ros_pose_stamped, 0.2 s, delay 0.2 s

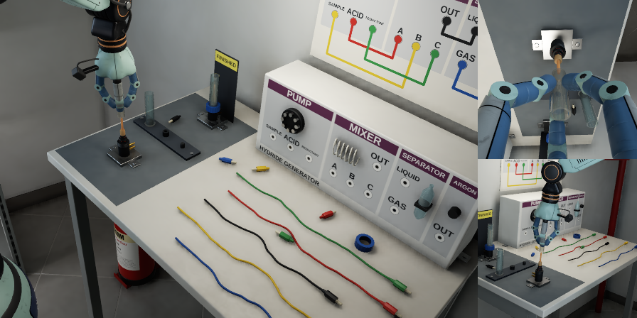R 350 235 1021, 4 3 -100, 30 95 4, 11, tips 0 -10 146, 12 7 145, -14 8 146. Base. Camera 19 -720 1641, 47 64 -61, 84 -53 8
pose: {position: {x: 0.3501, y: 0.2352, z: 1.0212}, orientation: {x: 0.153, y: 0.988, z: 0.017, w: 0.017}}
gripper: {position: 0.0111}
thumb: {thumb_x: 0.0000, thumb_y: -0.0102, thumb_z: 0.1456}
index: {index_x: 0.0118, index_y: 0.0074, index_z: 0.1453}
middle: {middle_x: -0.0145, middle_y: 0.0079, middle_z: 0.1464}
base: {forward: 0.0000, left: 0.0000, turn_left: 0.000}

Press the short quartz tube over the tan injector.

pose: {position: {x: 0.3502, y: 0.2354, z: 0.9863}, orientation: {x: 0.153, y: 0.988, z: 0.016, w: 0.017}}
gripper: {position: 0.0074}
thumb: {thumb_x: 0.0000, thumb_y: 0.0082, thumb_z: 0.1347}
index: {index_x: -0.0127, index_y: -0.0032, index_z: 0.1284}
middle: {middle_x: 0.0123, middle_y: -0.0071, middle_z: 0.1272}
